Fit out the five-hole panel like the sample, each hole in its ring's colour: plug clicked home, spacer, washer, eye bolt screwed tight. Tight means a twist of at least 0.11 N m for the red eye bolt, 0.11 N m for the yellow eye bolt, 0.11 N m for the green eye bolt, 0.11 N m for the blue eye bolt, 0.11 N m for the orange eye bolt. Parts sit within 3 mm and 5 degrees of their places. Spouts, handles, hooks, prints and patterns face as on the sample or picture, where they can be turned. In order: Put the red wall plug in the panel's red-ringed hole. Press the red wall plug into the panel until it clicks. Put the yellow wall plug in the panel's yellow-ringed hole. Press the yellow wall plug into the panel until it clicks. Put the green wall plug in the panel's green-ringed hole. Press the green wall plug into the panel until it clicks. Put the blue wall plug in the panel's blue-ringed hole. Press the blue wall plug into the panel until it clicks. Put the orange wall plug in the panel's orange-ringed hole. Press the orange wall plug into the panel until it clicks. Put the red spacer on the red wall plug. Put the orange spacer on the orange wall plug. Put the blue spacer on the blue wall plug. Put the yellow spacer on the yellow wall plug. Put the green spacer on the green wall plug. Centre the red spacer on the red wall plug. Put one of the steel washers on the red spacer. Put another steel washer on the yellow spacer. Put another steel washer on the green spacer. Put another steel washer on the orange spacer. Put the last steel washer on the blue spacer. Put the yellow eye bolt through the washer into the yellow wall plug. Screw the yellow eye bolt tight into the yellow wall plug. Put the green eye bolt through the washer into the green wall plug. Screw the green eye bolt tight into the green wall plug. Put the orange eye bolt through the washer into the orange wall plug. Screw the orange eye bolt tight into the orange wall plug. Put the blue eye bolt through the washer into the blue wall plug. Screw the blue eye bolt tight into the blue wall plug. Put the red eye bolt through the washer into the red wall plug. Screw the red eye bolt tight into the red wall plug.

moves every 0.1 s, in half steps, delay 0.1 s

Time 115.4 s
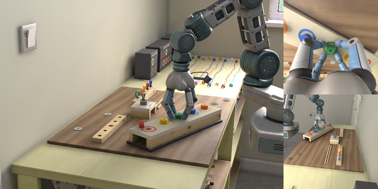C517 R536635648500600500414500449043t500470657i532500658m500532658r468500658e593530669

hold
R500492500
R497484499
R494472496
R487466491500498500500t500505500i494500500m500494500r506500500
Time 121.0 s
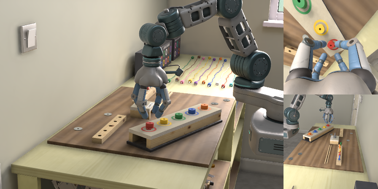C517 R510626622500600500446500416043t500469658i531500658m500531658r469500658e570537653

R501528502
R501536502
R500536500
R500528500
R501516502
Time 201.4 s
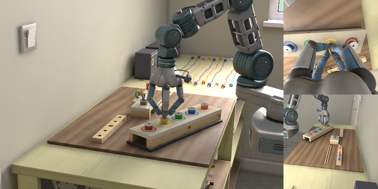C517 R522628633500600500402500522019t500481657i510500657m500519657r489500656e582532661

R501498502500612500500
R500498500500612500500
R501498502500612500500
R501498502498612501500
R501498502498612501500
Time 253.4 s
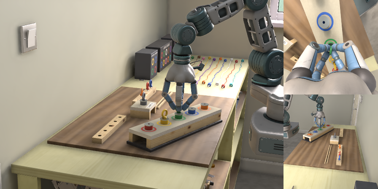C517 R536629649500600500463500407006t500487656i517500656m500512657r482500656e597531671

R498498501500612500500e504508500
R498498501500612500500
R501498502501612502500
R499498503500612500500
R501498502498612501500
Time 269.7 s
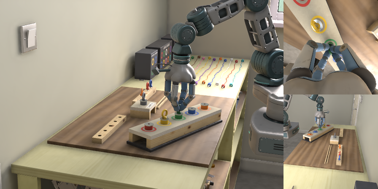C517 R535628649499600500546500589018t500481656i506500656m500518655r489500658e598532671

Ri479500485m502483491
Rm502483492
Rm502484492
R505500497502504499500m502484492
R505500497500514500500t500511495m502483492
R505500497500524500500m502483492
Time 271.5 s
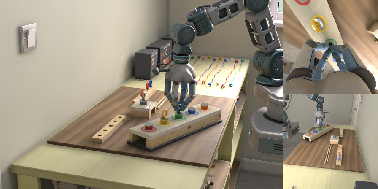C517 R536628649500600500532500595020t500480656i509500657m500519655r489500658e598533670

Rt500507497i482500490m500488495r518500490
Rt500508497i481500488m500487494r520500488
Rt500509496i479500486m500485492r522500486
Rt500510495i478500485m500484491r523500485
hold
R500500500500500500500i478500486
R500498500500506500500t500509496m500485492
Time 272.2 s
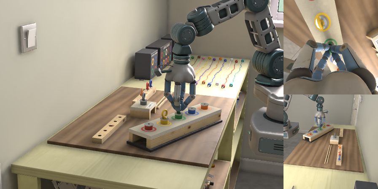C517 R536628649500600500526500597016t500482655i508500657m500517655r489500657e598533670

R500498500500520500500
R500500500500534500500
R500500500500534500500
R500500500500528500500
R502500499500516500500
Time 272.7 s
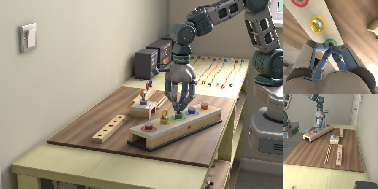C517 R536628649500600500548500588019t500481655i507500656m500518655r489500657e598533670

hold
hold
R504500498500512500500
R504500498500522500500
R504500498500518500500
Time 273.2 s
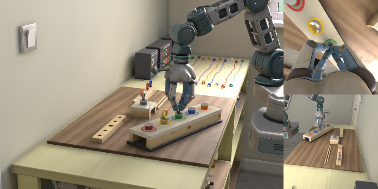C517 R536628649500600500556500583019t500481656i506500656m500519655r489500657e598533670

hold
Rt500511495i482500488m500482491
hold
Rt500508497i487500492m500487494r518500490
R505500496499500498500t500503499i495500497m500495498r506500497
R505500496499494498500t500499500i501500500m500501500r499500500
R505500497500476500500t500497500i503500500m500503500r497500500
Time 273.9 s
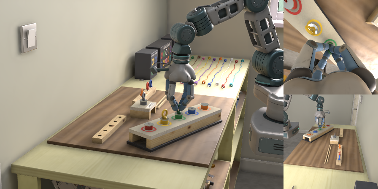C517 R535628649500600500557500582021t500480656i507500656m500520655r488500658e598533670

R505500497500458500500t500499501i498500499m500501501r505500498
R504502498499448498500t500506498i488500494m500492497r514500493
R500502500499450498500t500512495i479500488m500483492r522500487
R500500500500468500500r520500488
Rt500507497i482500489m500489495r519500489
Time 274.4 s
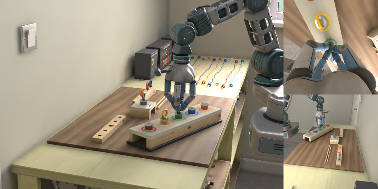C517 R536628649500600500523500597017t500481655i508500657m500517654r489500657e597532671

Rt500508497i481500488m500489495r520500488
Rt500509495i478500486m500487493r522500486
Rt500510495i477500485m500486493r523500485
hold
R500498500500502500500
R500498500500510500500
R500500500500526500500
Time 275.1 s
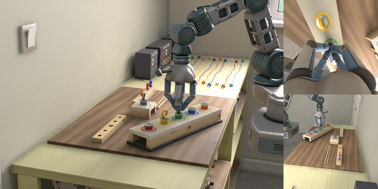C517 R536628649500600500524500597017t500482655i508500657m500517654r489500657e597532671

R500500500500540500500
R502500499500540500500r524500485
R502500499500532500500
R502500499500518500500
Ri480500487m499484492
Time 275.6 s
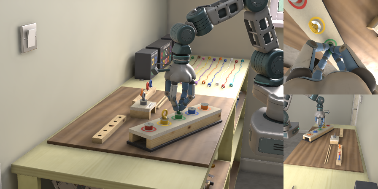C517 R536628649500600500551500586019t500481655i506500656m500518655r489500657e597532671

hold
hold
R504500498500512500500e506506499
R504500498500522500500
R505500497500518500500
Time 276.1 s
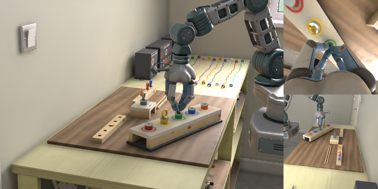C517 R535628649499600500559500581019t500481655i505500656m500518655r489500658e598533670

Ri482499488m499484492
Rm498484492
Ri483499488m498484492
Rt500508497i487500492m499488495r519500489
Rt500503499i496500498m499496499r507500497
Rt500499500i501500500m500501500r499500500
Rt500497500i503500500m500503500r497500500
Rt500495499i505500499m500505499r495500499
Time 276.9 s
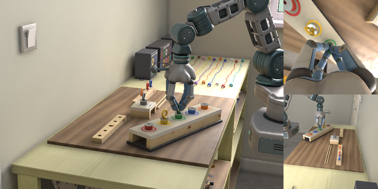C517 R536628649499600501561500579022t500479656i507500657m500520656r487500659e598533670

Rt500489501i522500499m500511501r482500499
Rt500488501i525500498m500513501r485500499
Rt500495502i520500500m500510502
Rt500502501i507500501m500501501r496500500
Rm500496501
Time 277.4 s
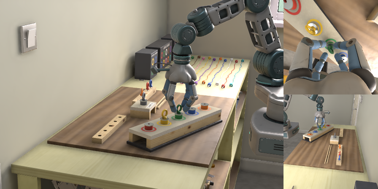C517 R536628649500600500561500579047t500468657i530500656m500533657r472500657e598533670

Ri498500501
hold
Ri499500500
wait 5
Ri499500500m500499500r501500500
hold
R500496500
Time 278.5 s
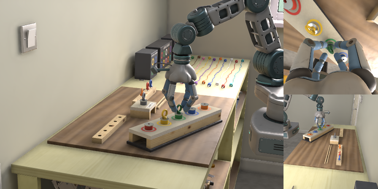C517 R536628649500600500561500579038t500472657i528500657m500528657r472500658e598533670

R500486500
R497474508t500501499i498500499m500498499r503500499
R493462519t500506497i491500496m500490496r510500496
R485464540500502500500t500502499i497500499m500497499r503500499
R475478565502504499500t500506498i490500496m500490496r510500496
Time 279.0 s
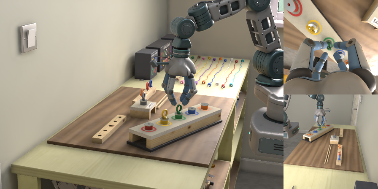C517 R534621653499600500562500579028t500475655i523500655m500522655r478500655e600532672

R467494586502504499500t500509497i486500494m500486494r514500494
R463506596503504501500t500512495i483500491m500483491r518500491
R465512600503504501500t500497503i506500504m500506504r494500504
R464512598503504501500t500496503i506500504m500505504r495500504
R462512599503504503500t500491505i513500507m500512507r488500507
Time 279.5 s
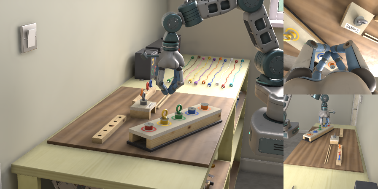C517 R525622678500600502565499576019t500479656i517500654m500517654r483500654e594534679

R462512599503504503500t500497502i507500503m500507503r493500503
R462512599503506503500r494500502
R462514599i502500501e463530535
R462514599503504501500e464534536
R465514600503506503500
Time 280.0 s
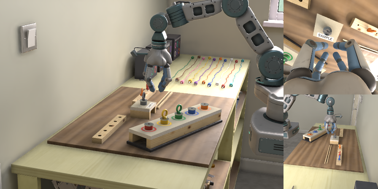C517 R515626705499600504568498574029t500476658i524500657m500524657r476500657e584541688

R462516599
R461516597503504503500
R462516595503504503500
R465514591503504503500
R469512576503504501500
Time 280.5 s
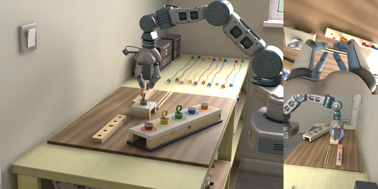C517 R506630732498600505571498571029t500476658i524500657m500524657r476500657e572551699

R479510554
R487506528503502501500
R496500511
hold
hold
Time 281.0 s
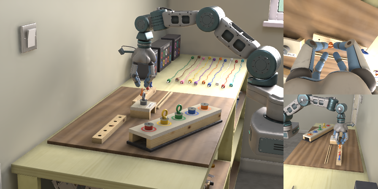C517 R503631740498600506572497569029t500476658i524500657m500524657r476500657e567556702

hold
R499508498503498501500
R499518498
R500528500501500502500
R500534500501500502500
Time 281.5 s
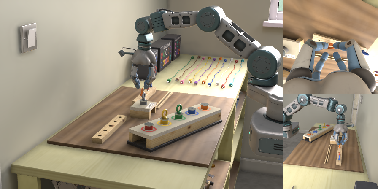C517 R503635740497600508571497570029t500476658i524500657m500524657r476500657e568556702

R502528499e504516505
R502520499e503510503
Re501502502
hold
R499500498
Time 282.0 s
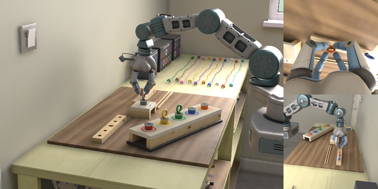C517 R503639740496600508571497570029t500476658i524500657m500524657r476500657e568558703

R500500500t500505500i495500500m500495500r505500500
hold
Rt500505500r505500500
Rt500506500i495500500m500495500r505500500
Rt500505500i495500500m500495500r505500500
Rt500506500r505500500
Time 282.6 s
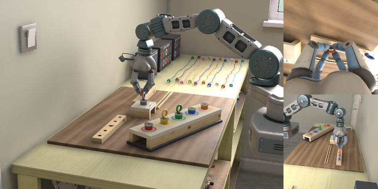C517 R503639740496600508571497570016t500483658i518500657m500518657r482500658e568558703

Rt500501500i495500500m500498500r501500500
Rt500503498i496500498m500496498r504500498
Rt500506496i492500495m500491495r509500495
Rt500509495i489500493m500487493r514500493
hold
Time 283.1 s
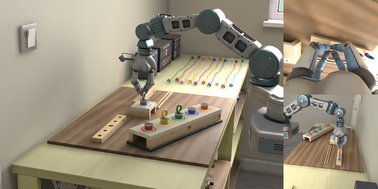C517 R503639740496600508571497570011t500486657i515500657m500516657r484500657e568558703

Ri490500495r512500494
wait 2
R500492500
R500482500
R500466500
R502454499500498500500
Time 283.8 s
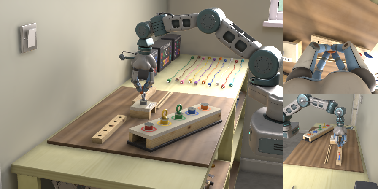C517 R503635740496600508571497570010t500486657i515500656m500515657r485500657e568557702

R507452492500490500500
R518456481501480497500
R538466463500458496500
R556476445499438494500
R571482434501424493500
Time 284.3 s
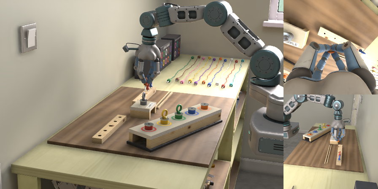C517 R510625732496600507547495588010t500486657i515500656m500515657r485500657e577547698

R576486425501414493500e581456469
R577486423498412492500
R579486424498412492500
R577488425497412493500
R577488423497412493500
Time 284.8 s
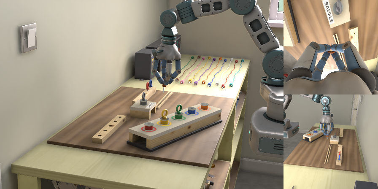C517 R531622712497600505469494595010t500486657i515500656m500515657r485500657e599535689

R577488425497412493500
R577488425497412495500
R577486423497412495500
R577486425497412495500
R574488426497414495500
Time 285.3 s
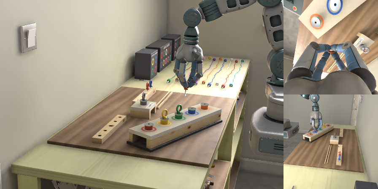C517 R552618691498600502409497542010t500486657i515500656m500515657r485500657e620528682

R568490433497422495500
R552492450497440497500
R533494467497462497500
R517498484498482496500
R504500494499494498500
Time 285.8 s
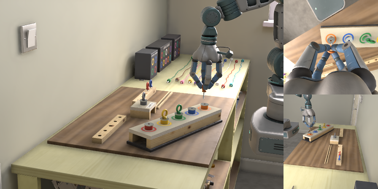C517 R564616679500600501400500495010t500486657i515500656m500515657r485500657e632526680

Rt500507497i491500496m499489495
Rm499489495
Rm499489495
R502508499504502498500m499489494r512500493
R503516501506506499500m499490494
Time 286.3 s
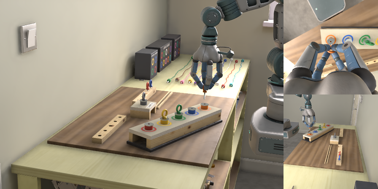C517 R564617679500600501400500496010t500486657i515500657m500515657r485500657e631526680

R503520501507506501500m499490494
R503522501507504501500m499490495r512500494
R503522501m499490495
R500522500m499490495
R499520498m498490495
